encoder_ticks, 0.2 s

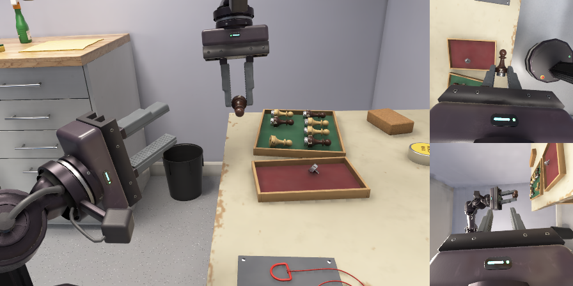R joints 46 15 -67 80 -24 36 -48, 451 221 181, -13 98 15, -2 15 -99, 38. L joints 10 121 -26 119 -43 24 -105, 406 418 157, 24 -20 -95, -72 -69 -4, 26. Torso joints 690. Camera 803 -11 350, -67 61 -43, 69 72 -5
2567,2217,1283,2959,1776,2455,1503,38,2165,3428,1751,3397,1555,2323,848,26,690

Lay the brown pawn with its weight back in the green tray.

2567,2217,1284,2958,1776,2457,1504,38,2264,3431,1576,3412,1613,2210,1006,0,689
